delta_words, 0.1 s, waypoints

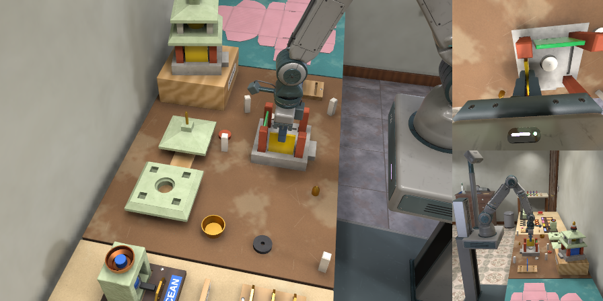R 152 775 802, 0 100 0, 21 0 98, 5. Base. Camera 873, 0 72 69, 100 0 0

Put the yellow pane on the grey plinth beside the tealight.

R left 1 close 4 B500500500
